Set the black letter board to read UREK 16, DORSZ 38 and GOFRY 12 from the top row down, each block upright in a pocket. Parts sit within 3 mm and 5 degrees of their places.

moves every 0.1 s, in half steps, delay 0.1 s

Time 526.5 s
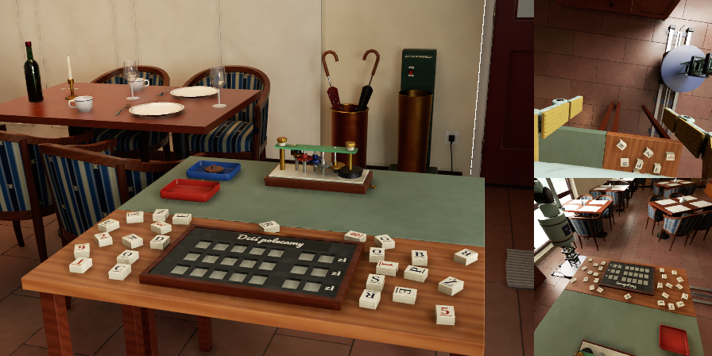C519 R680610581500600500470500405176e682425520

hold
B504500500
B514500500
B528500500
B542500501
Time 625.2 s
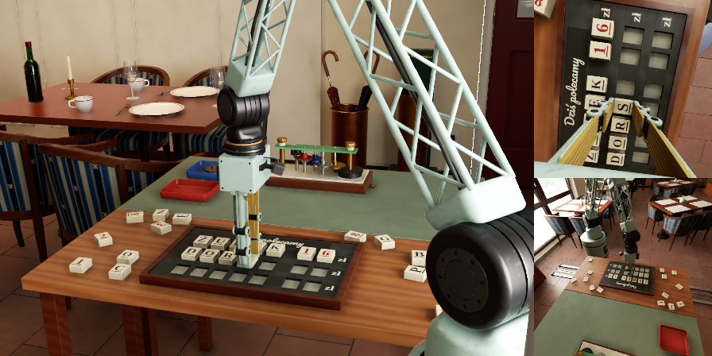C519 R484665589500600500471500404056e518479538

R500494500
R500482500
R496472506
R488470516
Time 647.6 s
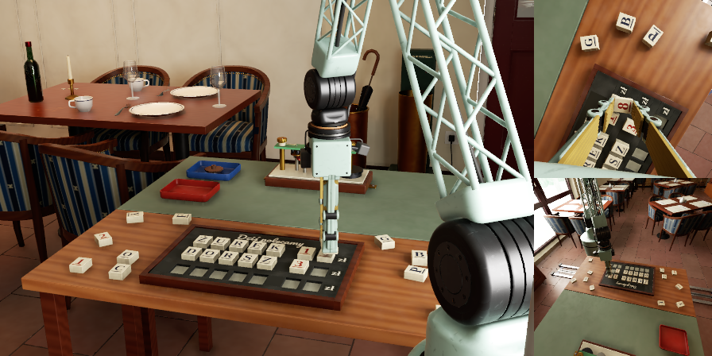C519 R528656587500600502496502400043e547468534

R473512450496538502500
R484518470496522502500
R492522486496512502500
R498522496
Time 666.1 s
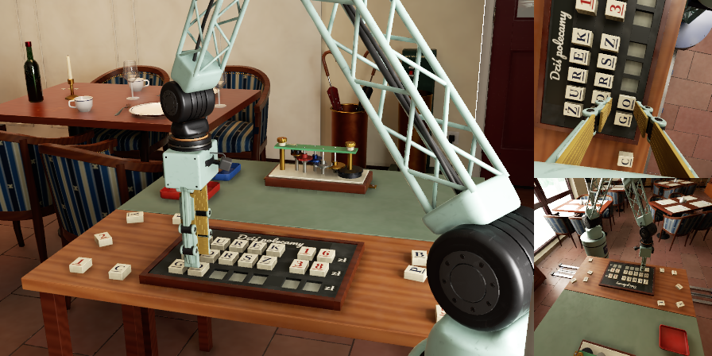C519 R456659584500600500478500402056e504481530

R472498614500430500500
R470502624500426500500
R470502626502424500500
R470502626504424502500
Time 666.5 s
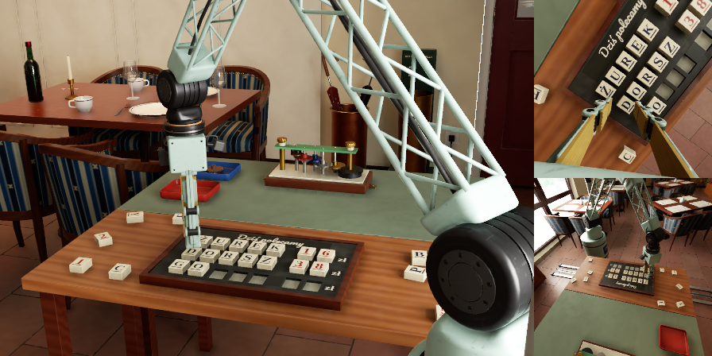C519 R450657605501600498525498403056e502490541

R470502626504422504500
R470504628504422504500
R468504630504422502500
R468508628506422502500
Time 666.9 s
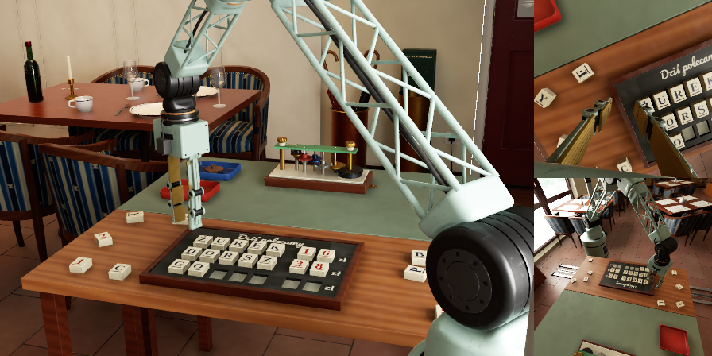C519 R445657631500600497572498431056e500504555

R472516618506428502500
R477518600506440504500
R483518572504458504500
R489516546504474502500
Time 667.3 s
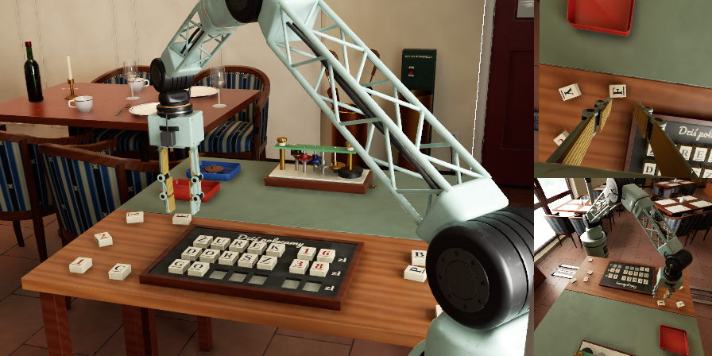C519 R439659655501600497597498475056e496522568

R494512520506488502500
hold
hold
hold
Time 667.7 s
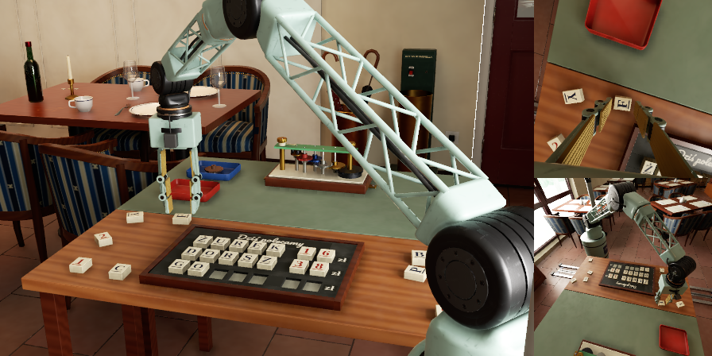C519 R438662661500600499599499487056e496528572

R498512500
R498522500500500500500
R498530500
R500524500
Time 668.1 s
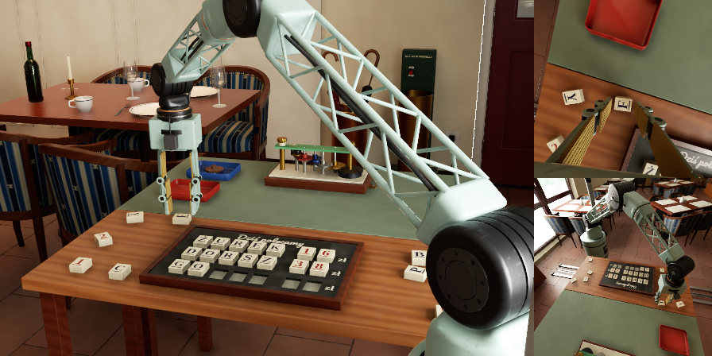C519 R437665661500600499599500487056e495529572

R500514500
hold
hold
hold
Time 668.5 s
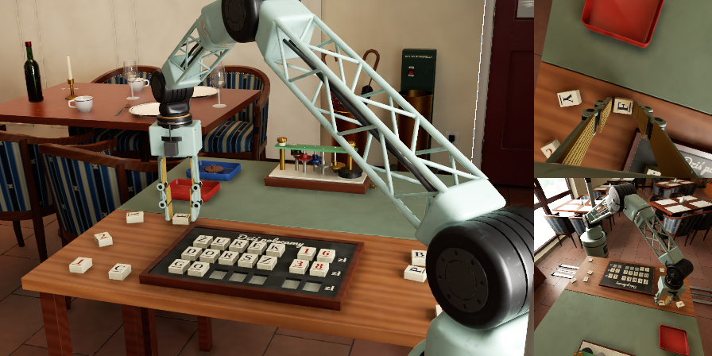C519 R437667660500600500599500487056e495530572

R500502500500500500478
hold
hold
hold
hold
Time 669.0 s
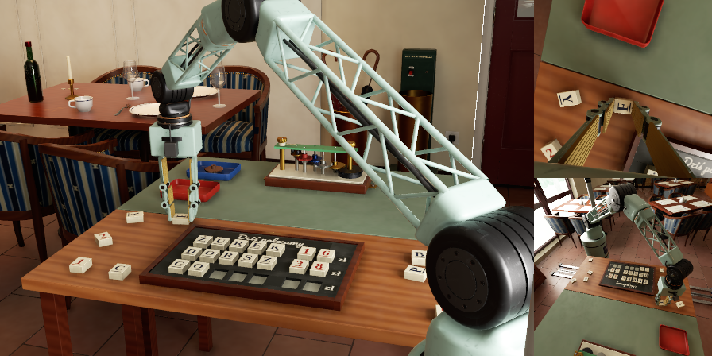C519 R437667660500600499599500487043e495530573

hold
R500490500
R500476500
R502460492500504500500
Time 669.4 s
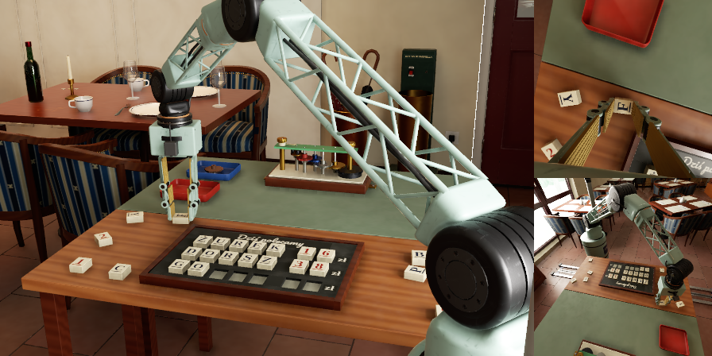C519 R437665660500600500599500487043e495529572

R506454480500510500500
R515456456500524500500
R527466428500542498500
R537478403498558498500
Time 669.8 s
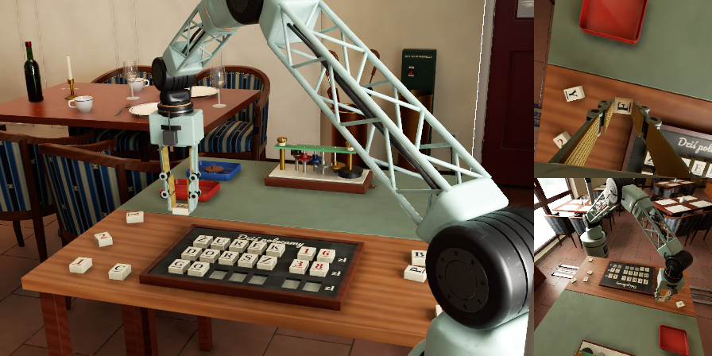C519 R440657652500600501595501470043e498516565

R544488385498568498500
R546496373496574498500
R548500369496576498500
R548500369494578498500
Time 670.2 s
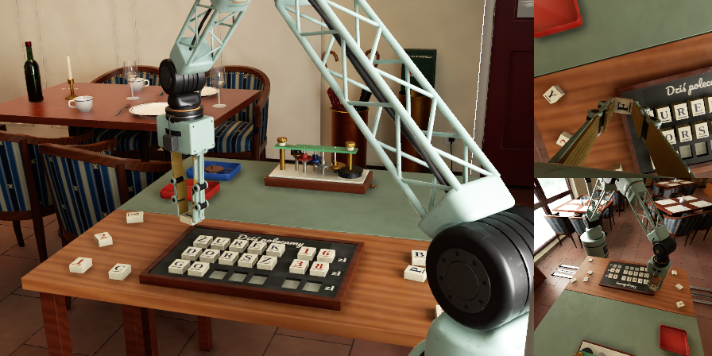C519 R449656627499600503568503427043e503497551

R548500371494578498500
R548498371494576498500
R548500369494576498500
R546500375494574498500
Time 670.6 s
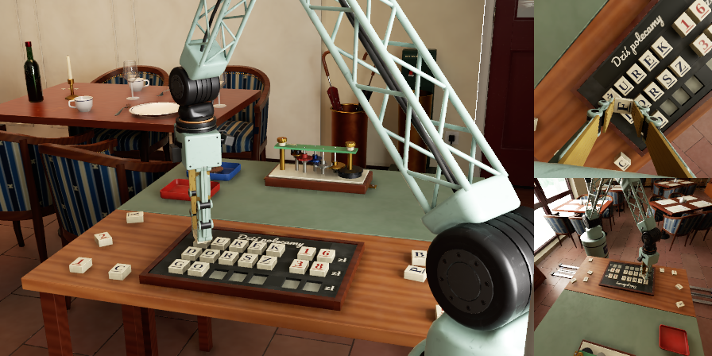C519 R459656600499600503520503402043e508483536

R542500387494568498500
R533502406492556498500
R527508428492542498500
R519516454494528498500
